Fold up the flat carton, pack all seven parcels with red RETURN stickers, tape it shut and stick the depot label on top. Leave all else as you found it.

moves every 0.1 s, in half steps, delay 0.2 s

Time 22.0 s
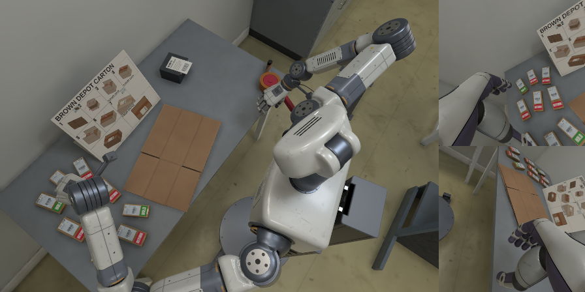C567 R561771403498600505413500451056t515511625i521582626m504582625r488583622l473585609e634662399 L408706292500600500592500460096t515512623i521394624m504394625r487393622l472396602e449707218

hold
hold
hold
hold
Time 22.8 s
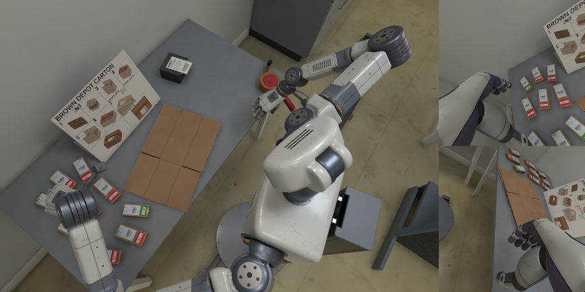C567 R558771397498600504413500451056t515511625i521582626m504582625r488583622l473585609e630662393 L404706286500600500592500460096t515512623i521394624m504394625r487393622l472396602e445707212

hold
hold
hold
Lt517491502i501493497m500497500
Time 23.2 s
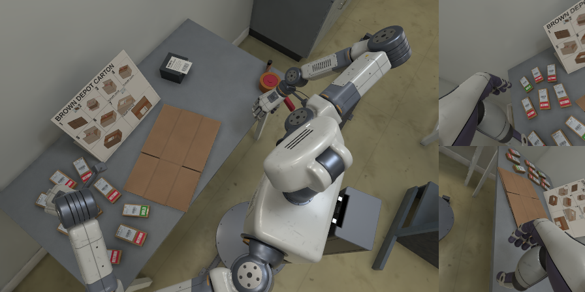C567 R558771397498600504413500451056t515511625i521582626m504582625r488583622l473585609e630662393 L404706287500600500592500460096t515512623i521394624m504394625r487393622l472396602e445707212

Lt548461497i502480490m500484497r499493498l499498499
Lt559431479i504471482m500471491r498479491l496494496
Lt537412459i505469476m500463482r497474486l492488490
Lt498421456m500471481r496473481l491486488
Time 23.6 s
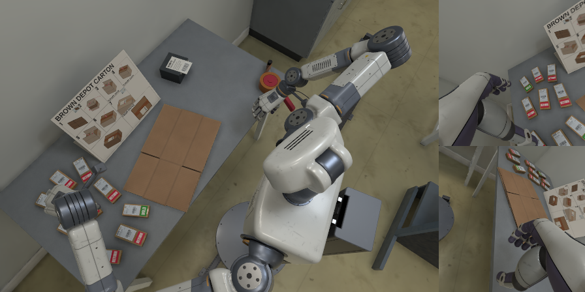C567 R558771397498600504413500451056t515511625i521582626m504582625r488583622l473585609e630662393 L404706286500600500592500460096t536501625i522388622m504388625r487392621l472395602e445707212

Lt481451471i502491490m501485488l492487487
Lt481479488m501493493r498490491
Lt488493498i500498497r499496495
Ri500501500 Lt494496499m500498498l499498497
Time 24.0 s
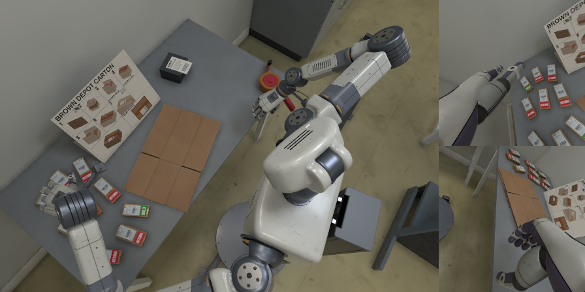C567 R558771397498600504413500451056t515511625i521582626m504582625r488583622l473585609e630662393 L404706286500600500592500460035t568404578i527359600m504350605r483359602l462381591e445707212

Rt499495500i500508499m500503500r500501500 Lt497498498
Rt499479499i500524495m500516498r500509499l499504499
Rt500463491i500537488m500533492r500522497l498515495 Lt500500499
Rt500462484i500536485m500540485r500534491l498526488 Lt498499500
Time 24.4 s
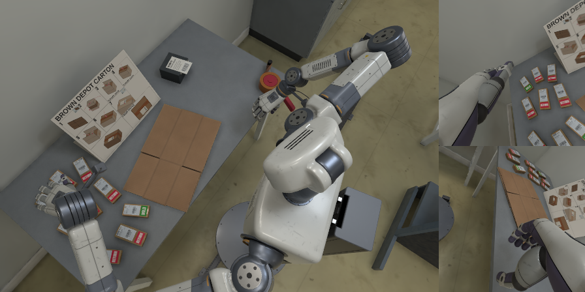C567 R558771397498600504413500451058t515510625i521584625m504583625r488583622l473585609e630662393 L404706286500600500592500460029t557397575i526360601m505347602r482356597l461380588e445707212

Rt500473483i500522488r500533487l498530481 Lt499499500
Ri500512492m500514492r500526486l500522483 Lt498499500
Rt500496495m500507495l500513488 Lt501500500
Rt500499498l499507492 Lt501500500
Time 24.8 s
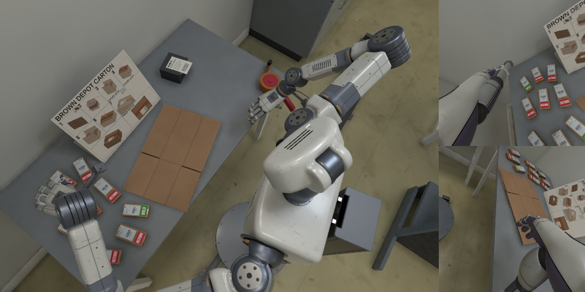C567 R558771397498600504413500451096t515468612i521625611m504623613r487616614l470610598e630662393 L404706286500600500592500460028t556396574i526360601m505347602r482355597l461380589e445707212

R499502502500498500500 L500504500500502500500
R489512509498486496500 L504522498501512498500t499500500
R474524518495472490500 L510548495500524497500
R456540530490456484500 L516580493501538496500
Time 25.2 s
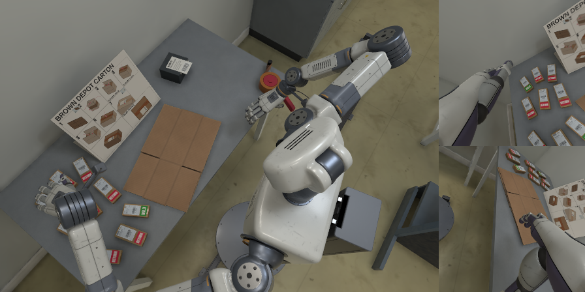C567 R558771397498600504413500451096t515464606i521630607m504630608r487630605l470623585e630662393 L404706286500600500592500460028t556396574i526359601m505347602r482355597l461380589e445707212

R438552542490446478500 L519602493501548493500
R417562551491440471500 L525618490501556493500
R405564553493442468500 L529626488502560494500
R391562551497448463500 L533630486504560493500
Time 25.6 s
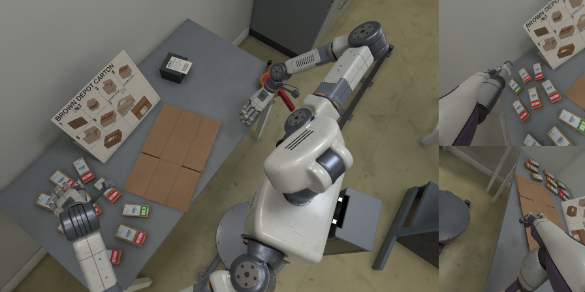C567 R550778402507600500429504429096t515464606i521630607m504630608r487630605l470623586e618672408 L407720285503600500580498440028t555396574i526359601m505347602r482355597l461380589e450714204

R382556549501458464500 L534632487504558493500
R374548543504468464500e336640520 L536632489504556493500
R370540542505476470500 L536636489505556494500
R376528550504484483500 L535634490505554494500
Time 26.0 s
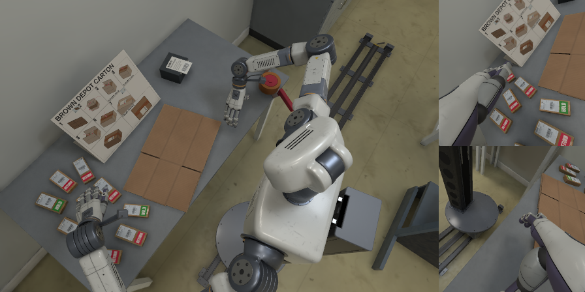C567 R531790413529596502461514409096t515464606i521630607m504630608r487630605l470623586e593703422 L414745283507600499549496413028t555396574i526359601m505347602r482355597l461380588e459724195

R394520562504492501500 L535632490507552495500
R416514586506496524500 L538632493507552495500
R434510602506498539500 L539628494507550495500
R444510605505500546500 L536618494505546497500
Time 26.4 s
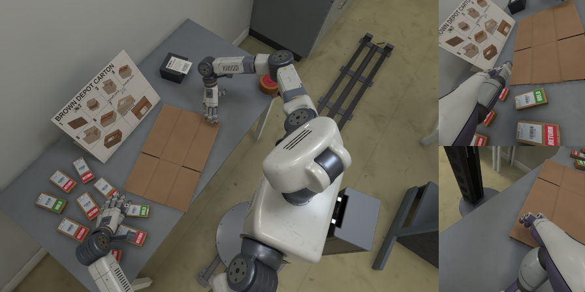C567 R507796423541591508474520405096t515464606i521630607m504630608r487630605l470623586e563720421 L421772281512599499514498401028t555396574i526359601m505347602r482355597l461380588e465733193

R447512596504502545500 L534612494505544497500
R449512572504500535500 L525590495504538498500
R454506550503500524500 L520568496503530500500
R469502527 L511538496502516501500
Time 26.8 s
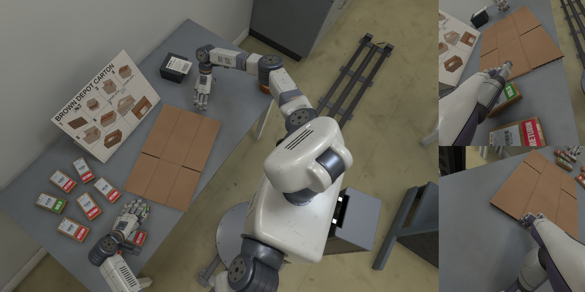C567 R494799441515598510469514406096t515464606i521630607m504630608r487630605l470623586e554723418 L428796280514599499481502402028t555396574i526359601m505347602r482355597l461379588e468741198

R488500511503500505500
hold
L500498500500500500500
hold
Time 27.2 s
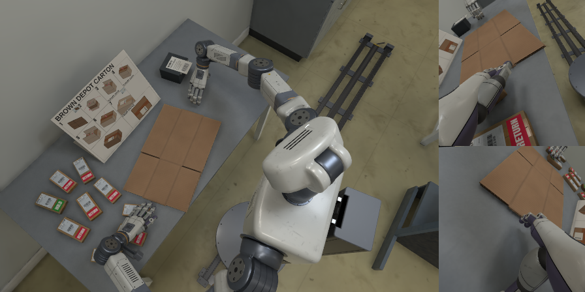C567 R487800448505599511468512406096t515464606i521630607m504630608r487630605l470623586e545724416 L431805279514599499468504405028t555396574i526359601m505347602r482355597l461379588e469745201

hold
R498504499 L499508502l500498497
R498508496 L499516504
R497518492 L500528506
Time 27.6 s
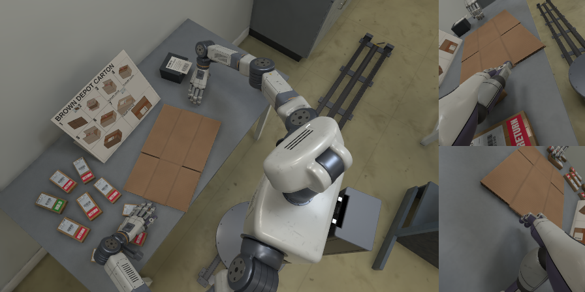C567 R488800448504599512468512406096t515464606i521630607m504630608r487630605l470623586e546724416 L431805279515599499468504405028t555396574i526359600m505347602r482355597l460379588e469745201

R495524488 L499536504
R495522488 L499536502l499498497
R497514492 L500532500
R497508497 L503530497r500501502l498499498
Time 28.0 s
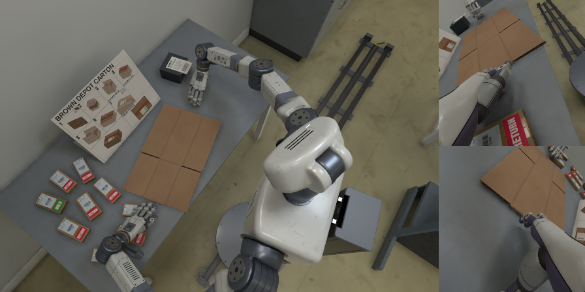C567 R487803447504599512468512406096t515464606i521630607m504630608r487630605l470623586e545725415 L431810280514599499468504405028t555396574i526359600m505347602r482354596l461379588e469746203

L501528498r500503505l497500499
Lm498502502
L503522500m498503503r499506507l497501500
Lm497503504r499507508l497504503
